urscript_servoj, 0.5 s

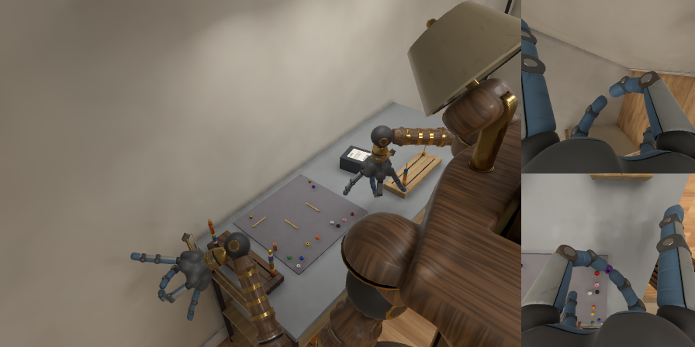R joints 89 71 -101 130 68 -94 -93, 465 -413 945, 0 0 -100, -71 70 0, 12, tips 0 -16 162, 124 0 174, 0 16 162, -120 0 174. L joints 68 22 -75 123 -43 -97 127, 646 508 1066, 43 83 -36, 79 -54 -28, 12, tips 0 16 163, 144 0 159, 0 -16 163, -143 0 160. Torso joints 392. Base. Camera -98 653 2023, 60 -49 -63, -69 -72 -10
servoj([1.5538, 1.2383, -1.7637, 2.2680, 1.1904, -1.6357, -1.6309]) # right
rq_move(239) # right
set_thumb([0.000, -0.016, 0.162]) # right
set_index([0.124, 0.000, 0.174]) # right
set_middle([0.000, 0.016, 0.162]) # right
set_ring([-0.120, 0.000, 0.174]) # right
servoj([1.1890, 0.3789, -1.3012, 2.1442, -0.7526, -1.7013, 2.2141]) # left
rq_move(239) # left
set_thumb([0.000, 0.016, 0.163]) # left
set_index([0.144, 0.000, 0.159]) # left
set_middle([0.000, -0.016, 0.163]) # left
set_ring([-0.143, 0.000, 0.160]) # left
set_torso([0.392])
set_base([0.000, 0.000, 0.0000])

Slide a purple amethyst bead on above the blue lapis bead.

servoj([1.7138, 1.3360, -1.6522, 2.2259, 1.3344, -1.6494, -1.8409]) # right
rq_move(255) # right
set_thumb([0.000, -0.013, 0.159]) # right
set_index([0.129, 0.000, 0.170]) # right
set_middle([0.000, 0.009, 0.158]) # right
set_ring([-0.116, 0.000, 0.177]) # right
servoj([1.1877, 0.3795, -1.3002, 2.1431, -0.7515, -1.7020, 2.2145]) # left
set_index([0.146, 0.000, 0.157]) # left
set_middle([0.000, -0.015, 0.162]) # left
set_ring([-0.147, 0.000, 0.156]) # left
set_base([0.000, 0.000, 0.0006])
